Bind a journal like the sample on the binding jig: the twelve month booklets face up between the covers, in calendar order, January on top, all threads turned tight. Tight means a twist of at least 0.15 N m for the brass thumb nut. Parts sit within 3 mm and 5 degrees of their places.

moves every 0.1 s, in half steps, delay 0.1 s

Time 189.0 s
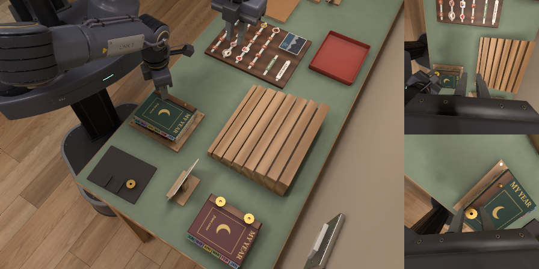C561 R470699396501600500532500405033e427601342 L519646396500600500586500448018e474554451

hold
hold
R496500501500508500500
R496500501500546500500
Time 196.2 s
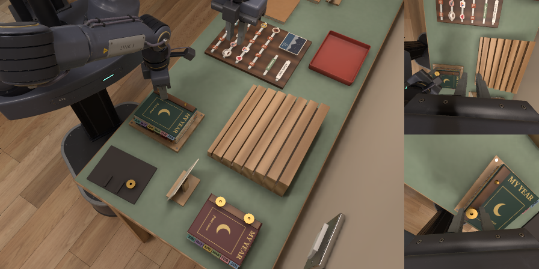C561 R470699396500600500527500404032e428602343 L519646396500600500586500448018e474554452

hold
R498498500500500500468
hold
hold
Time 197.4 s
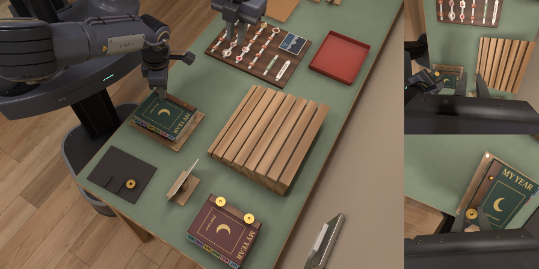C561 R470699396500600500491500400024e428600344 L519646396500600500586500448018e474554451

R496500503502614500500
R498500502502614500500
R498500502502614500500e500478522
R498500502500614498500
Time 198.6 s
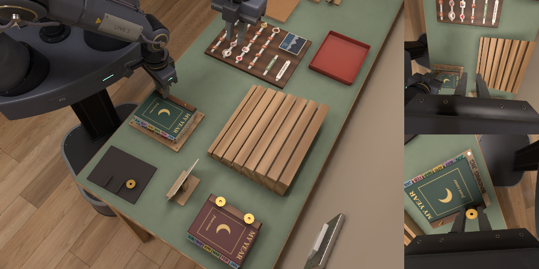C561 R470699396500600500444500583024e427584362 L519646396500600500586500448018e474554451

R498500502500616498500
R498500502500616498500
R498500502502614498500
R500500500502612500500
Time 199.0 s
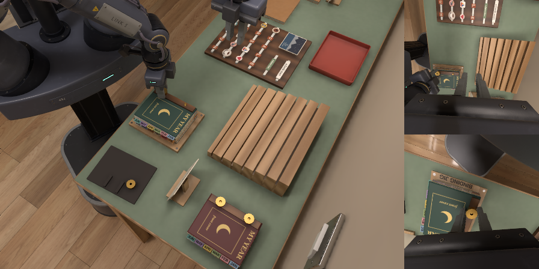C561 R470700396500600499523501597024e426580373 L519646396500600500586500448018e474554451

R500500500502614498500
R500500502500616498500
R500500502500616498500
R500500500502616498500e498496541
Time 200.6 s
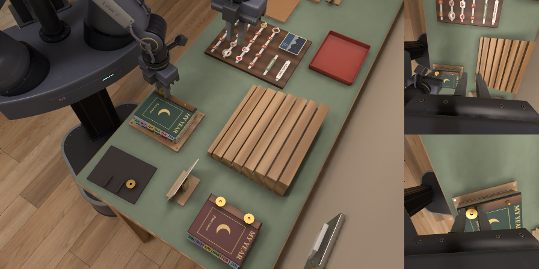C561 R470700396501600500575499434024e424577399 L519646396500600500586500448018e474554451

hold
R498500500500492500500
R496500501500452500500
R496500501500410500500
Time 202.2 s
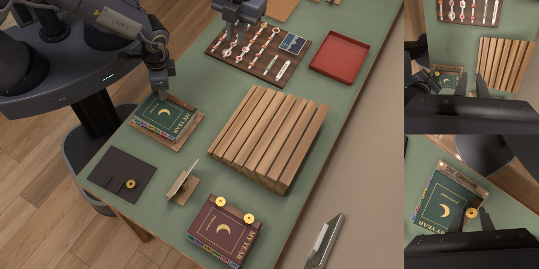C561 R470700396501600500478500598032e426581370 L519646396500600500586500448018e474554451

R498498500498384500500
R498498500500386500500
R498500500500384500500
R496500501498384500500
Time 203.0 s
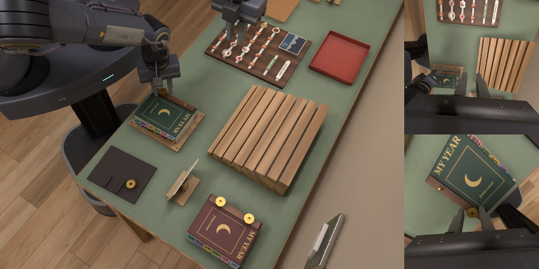C561 R470700396500600500405500469032e427591353 L519646396500600500586500448018e474554452

R498500500500384500500
R498500500500384500500
R498500500500384500500
R496498501500384498500
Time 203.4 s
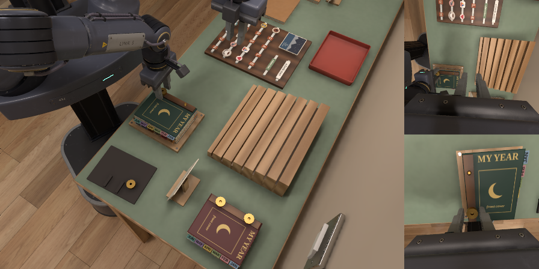C561 R470700396500600500459500409032e428597346 L519646396500600500586500448018e474554451

R496498499500382498500
R496498501498390500500e500526480
R498500500498430500500
R500500500500474500500
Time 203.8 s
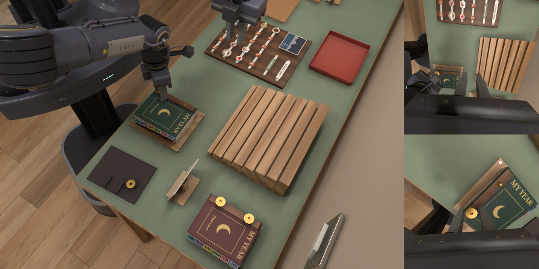C561 R470699396500600500536499407032e428602342 L519646396500600500586500448018e474554451

R498500500
R498498500500500500468
hold
hold
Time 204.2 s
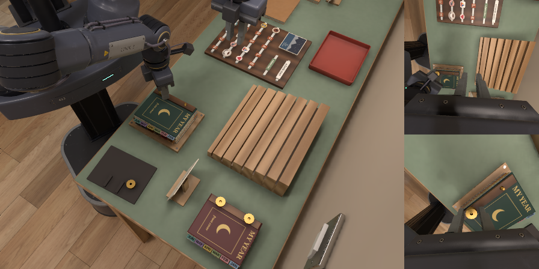C561 R470700396500600500541500409032e428603341 L519646396500600500586500448018e474554451

hold
R496500501500508500500
R496500501500546500500
R496500501500588500500
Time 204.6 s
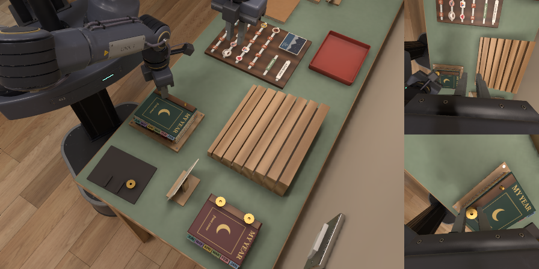C561 R470700396500600500535500406023e428603342 L519646396500600500586500448018e474554451

R496500501500608500500
R496500501502614500500e500478518
R498500502502614498500
R498500502500614500500
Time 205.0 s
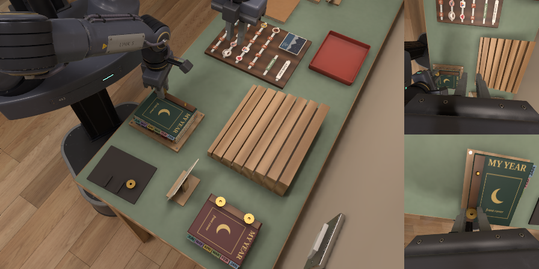C561 R470700396500600500460500408023e428598345 L519646396500600500586500448018e474554451

R498500502502614500500e500478522
R498500502502616498500
R498500502502616498500
R498500502502614498500
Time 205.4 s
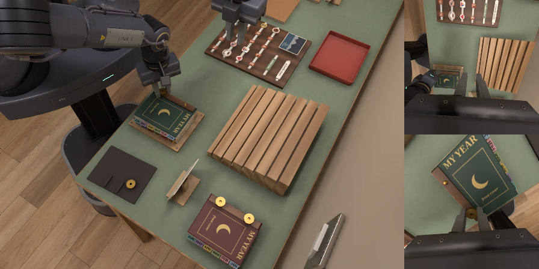C561 R470700395500600499406500466023e428593350 L519646396500600500586500448018e474554451

R498500502502616498500e500478529
R501500504502614498500
R500500502502616498500
R500500502502616498500
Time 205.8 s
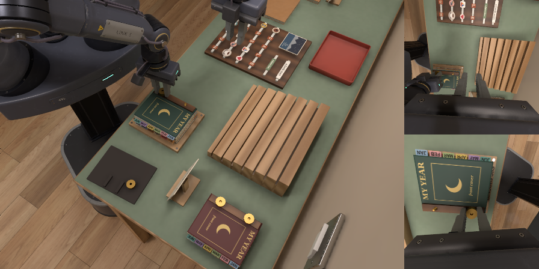C561 R469700396500600499412500547023e427588357 L519646396500600500586500448018e474554451

R500500502500612498500
R500500502500616498500
R500500502502614498500
R502500502502616498500
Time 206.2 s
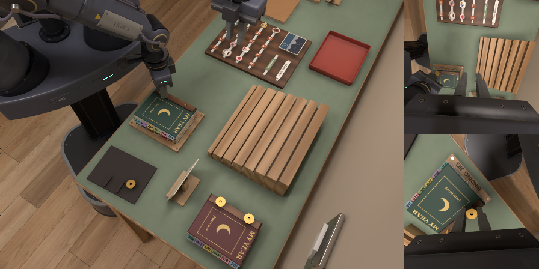C561 R469700396500600500474500596023e427583366 L519646396500600500586500448018e474554451

R502500500500614500500
R502500500500614500500
R502500500500614498500
R502500500500614498500e496490544
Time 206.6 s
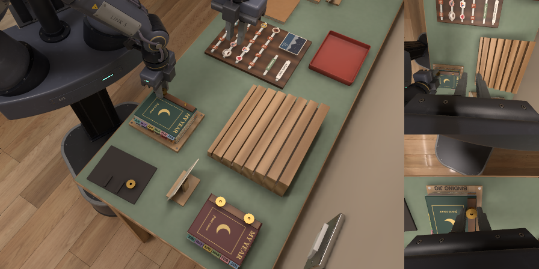C561 R469700396500600500553500585023e426579376 L519646396500600500586500448018e475554451

R502500500500616498500
R502500500500614498500
R502500498500614498500
R500500498500616498500
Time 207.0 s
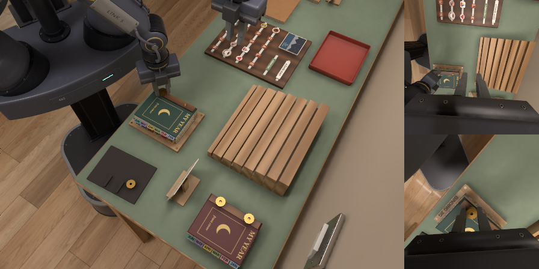C561 R469700396500600500598500520023e425577385 L519646396500600500586500448018e475554451

R500500498500618498500
R500500498500610498500
R500500498498568498500
R500500500498530500500
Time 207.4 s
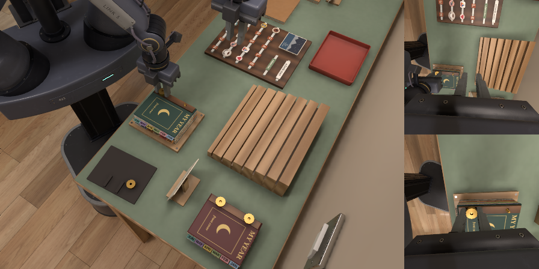C561 R470700396500600500584500446023e424577395 L519646396500600500586500448018e474554451

hold
hold
R500500500502500498516
hold
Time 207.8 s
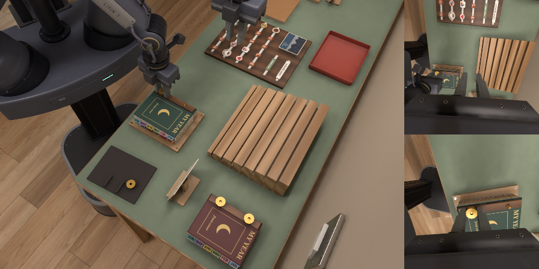C561 R470700396500600499581500441023e424577398 L519646396500600500586500448018e474554451

hold
hold
R496494501
R495470497
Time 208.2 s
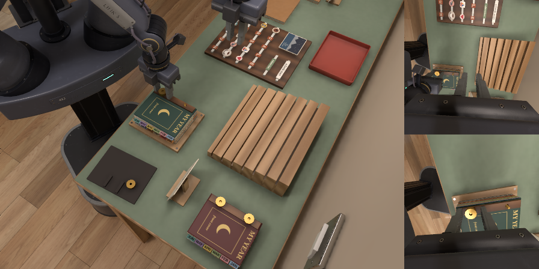C561 R470700396501600500581500441039e424577397 L519646396500600500586500448018e474554451

R493448485500494500500
R483458452498464500500
R474484418498430500500e487480411
R470502398500412500500
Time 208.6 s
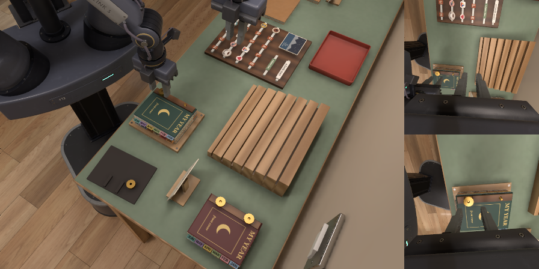C561 R468692389501600499590499456039e420572393 L519646396500600500586500448018e474554451

R469508394500408500500
R469510394500406500500
R467510396498406500500
R470510398498410500500
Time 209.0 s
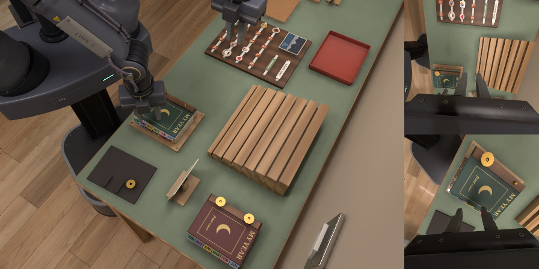C561 R462694367501600500598499520039e417571369 L519646396500600500586500448018e474554451

R470510398498410500500
R470510398500410502500
R469510394500406500500
R470510398500408500500
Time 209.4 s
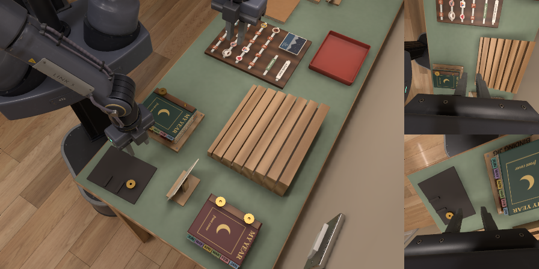C561 R456697345500600500565500576039e410574348 L519646396500600500586500448018e474554452

R471514404498414500500
R478526431498444500500
R487536466500480500500
R496526491
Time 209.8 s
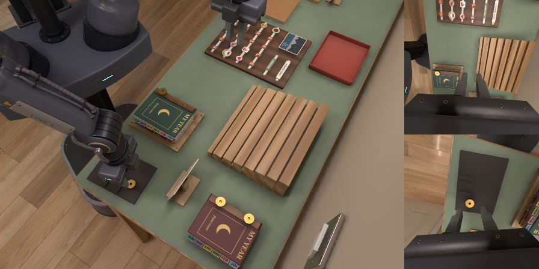C561 R452701328500600500521500598039e402581332 L519646396500600500586500448018e474554452

R498510498
hold
hold
R498520502500494500500
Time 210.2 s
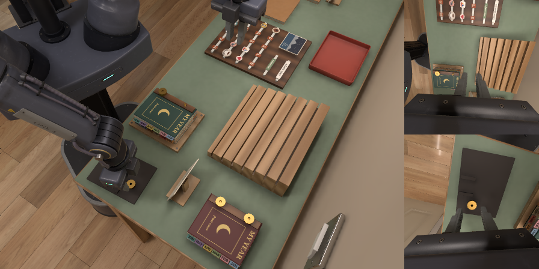C561 R451704327500600500521500598039e403583331 L519646396500600500586500448018e474554452

R498540502500488500500
R496548501500486500500
R496542501498486498461
R496526503
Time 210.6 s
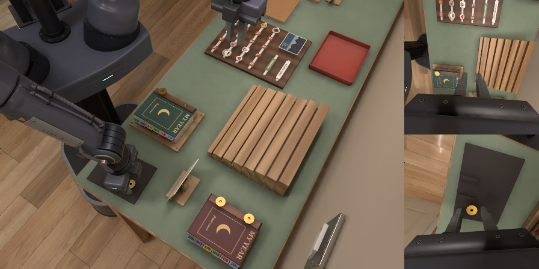C561 R451711327500600500513500599039e406587329 L519646396500600500586500448018e474554452

hold
R500498500500500500500
hold
hold
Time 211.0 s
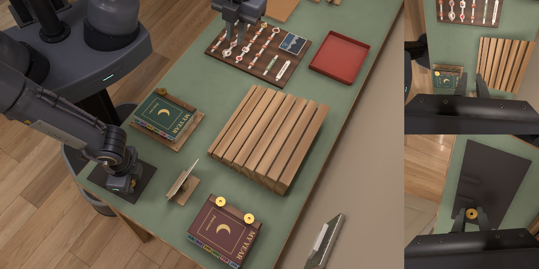C561 R451714328500600499511501599023e408589329 L519646396500600500586500448018e474554452

R498494500
R498468500
R501440506500496500500
R513426526500480500500
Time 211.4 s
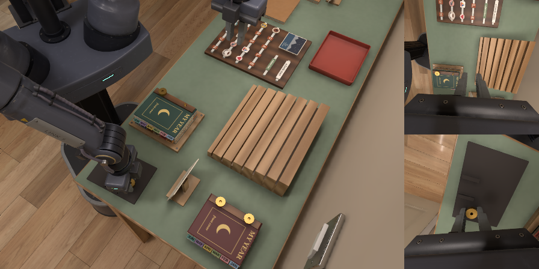C561 R451709327500600499511501599023e407588329 L519646396500600500586500448018e474554452

R526430548500464500500
R541450572500454500500
R551472586500452500500e529502523
R555488595500450502500
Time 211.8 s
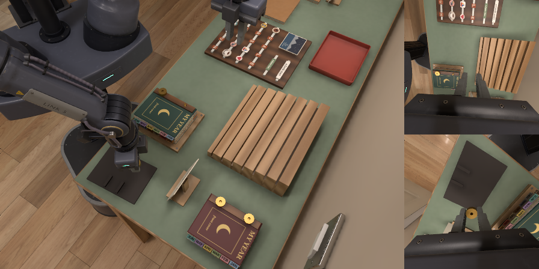C561 R458697339500600499484501599023e404581334 L519646396500600500586500448018e474554452

R555490593500452500500
R555490593500452500500
R555490593502454500500
R555490593502452500500
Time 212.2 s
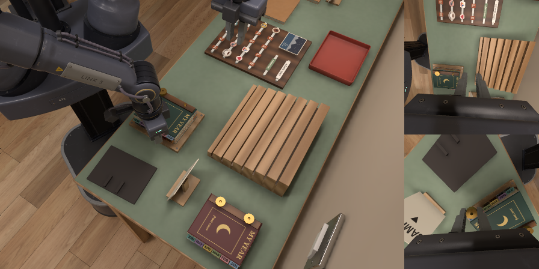C561 R470695358500600499451500587023e414583340 L519646396500600500586500448018e474554452

R555490591500452498500
R555490591500454498500
R550492588500456500500
R537502566500472500500
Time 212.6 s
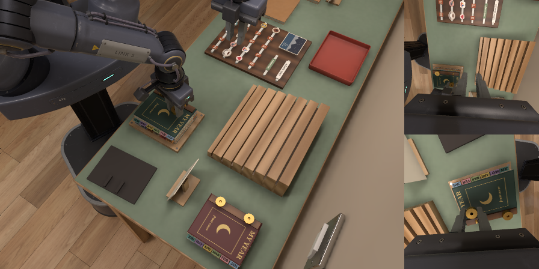C561 R482694378500600500425500566023e424588349 L519646396500600500586500448018e474554452

R525512542
R510510520
hold
R498498500
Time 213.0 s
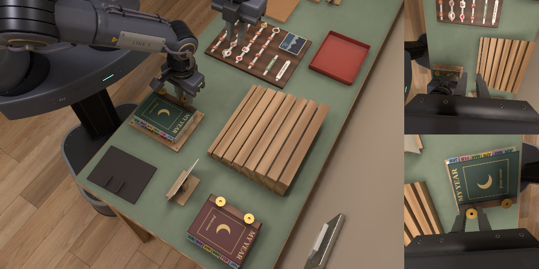C561 R487695386500600499419500559023e430592355 L519646396500600500586500448018e474554452

hold
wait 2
R496504501
R496508501
hold
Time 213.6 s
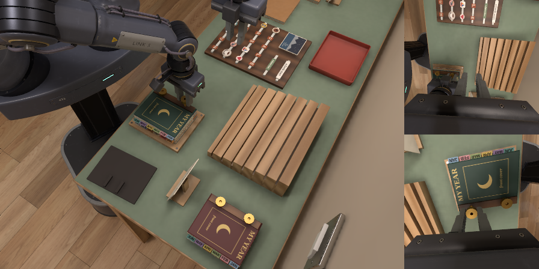C561 R487696386500600500419500559023e430593355 L519646396500600500586500448018e474554452

R498504498
R498506498
R496508501
R496510501
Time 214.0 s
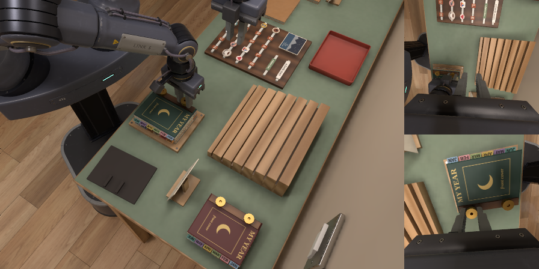C561 R487697385500600500419500559023e430593355 L519646396500600500586500448018e474554452

R496512501500506500500
R496512501500542500500
R496512501500580500500
R494512501500600500500
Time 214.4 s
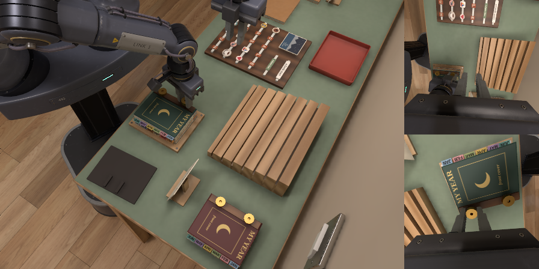C561 R487698386501600499432501574023e430593357 L519646396500600500586500448018e474554451

R494512499500606500500e505492526
R494512499502608500500
R494512501502608502500
R492512502500604502500
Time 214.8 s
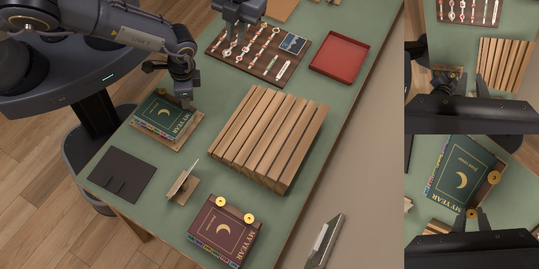C561 R487698385501600500501500600023e430589362 L519646396500600500586500448018e475554451

R493512504500606502500
R493512504500606500500
R491512504502604500500
R491512504502606500500
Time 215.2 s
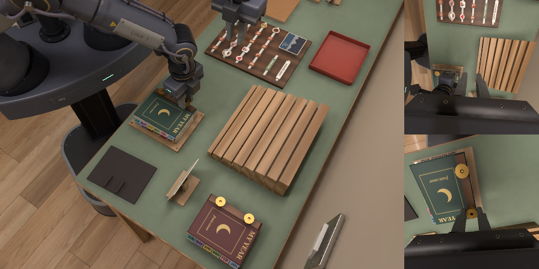C561 R487698385501600499569500572023e431587370 L519646396500600500586500448018e474554451

R491512504502606502500
R491512506500604502500
R493512505500606502500
R493514505502608500500
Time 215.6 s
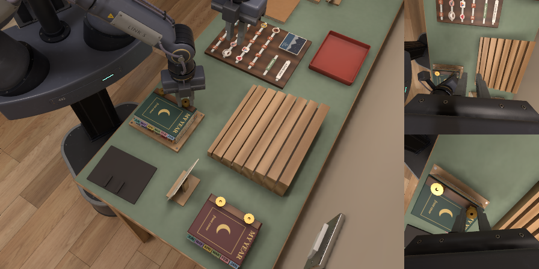C561 R487698385501600499600500506023e431585379 L519646396500600500586500448018e474554451

R493514505502606500500
R493514505502606500500e505508536
R495514505500600500500e505510536
R495514505500566500500
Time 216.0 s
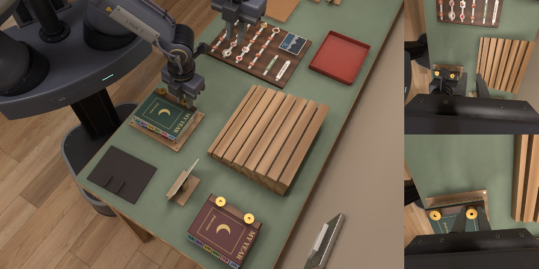C561 R487698385501600499577499436023e430584387 L519646396500600500586500448018e474554451

hold
hold
hold
R495498505
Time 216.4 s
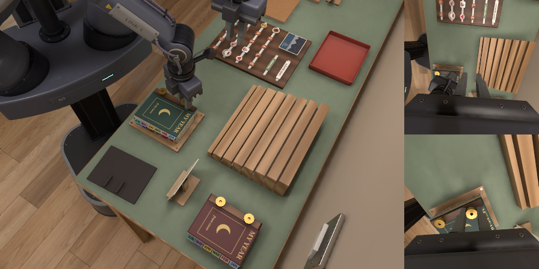C561 R487698385500600499563499422023e430584390 L519646396500600500586500448018e475554451

R495484505502494500500
R497482505500458500500
R496490501500420500500
R498496500500398500500
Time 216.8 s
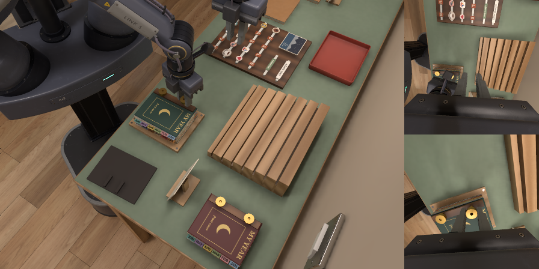C561 R486696386500600499576499436023e429583389 L519646396500600500586500448018e474554451

R498498498500396502500
R498498500500396502500
R498498500500396500500
R498498500500396500500
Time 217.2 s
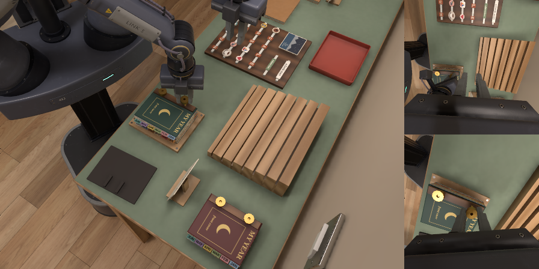C561 R487695385500600500600500506023e430583381 L519646396500600500586500448018e474554451

R496500501500396500500
R498500500500396500500
R498498500500396500500
R498498500500394500500
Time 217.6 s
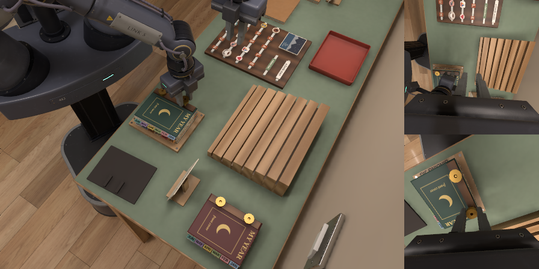C561 R487695385500600499569500572023e430584373 L519646396500600500586500448018e474554451

R496500501500394500500
R496500501500396500500e502520457
R496498501500396500500
R498498500500394500500
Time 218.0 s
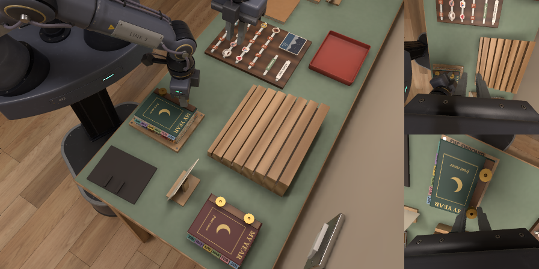C561 R487695385500600500500500600023e429587365 L519646396500600500586500448018e474554451

R498500500500396500500
R498500500498398500500
R498498500500402500500
R496498501500436500500
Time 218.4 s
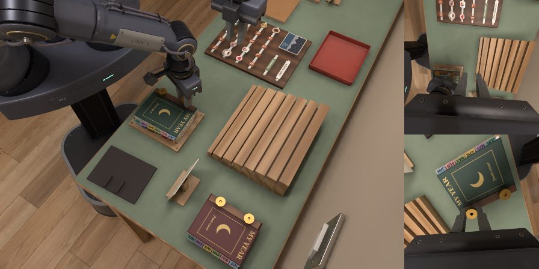C561 R487695385500600499433501574023e429591357 L519646396500600500586500448018e474554451

R498498500500474500500
hold
hold
R496504501
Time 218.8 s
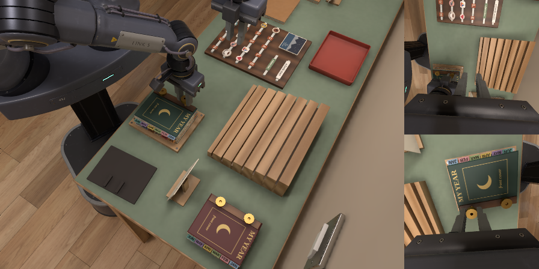C561 R487695386500600500419500559023e429592355 L519646396500600500586500448018e474554452

R496508499
hold
R498504500
R498506500
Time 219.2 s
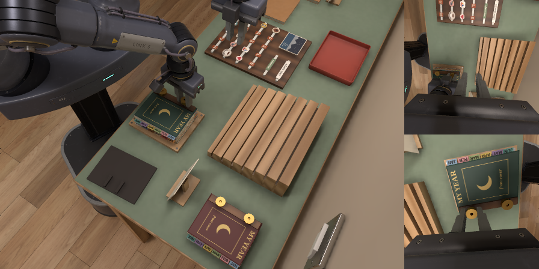C561 R487697385500600500419500559023e430593355 L519646396500600500586500448018e474554451

R498508500
R498510500
R498510500500506500500
R498506500500542500500
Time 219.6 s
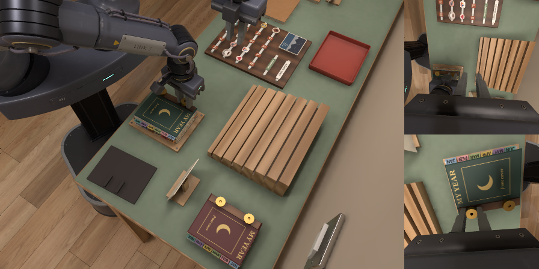C561 R487699385500600500420500559023e430594355 L519646396500600500586500448018e474554451

R496500501500580500500
R496500499500600500500
R496500501500604500500
R496500501500606500500e504488530
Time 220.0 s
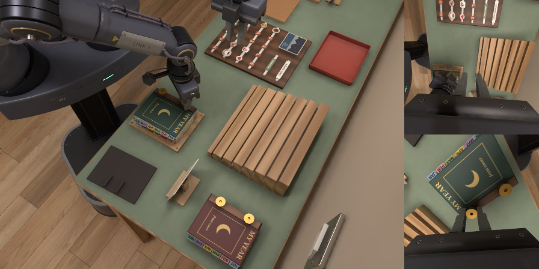C561 R487699385501600500463500593023e431592359 L519646396500600500586500448018e474554451

R496500501500606500500
R496500501500606502500
R496500501500604502500
R496500501500606500500
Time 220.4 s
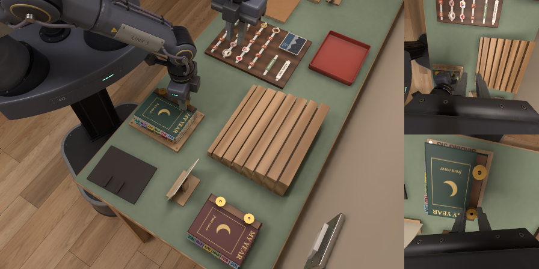C561 R487699385500600500537500593023e431588366 L519646396500600500586500448018e474554451

R496500501500606500500
R496500501500604500500
R496500501502604500500
R496500501502606500500
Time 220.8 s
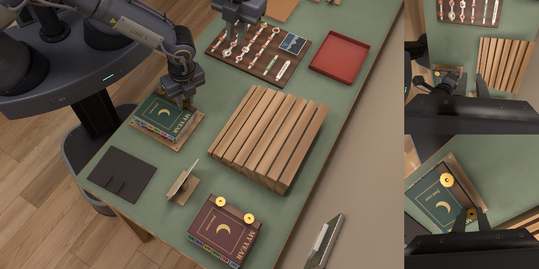C561 R487699385500600499591500542023e431586375 L519646396500600500586500448018e474554451

R498500500500604500500
R498500500500606500500
R498500500500606498500
R498500500500604498500e501502535
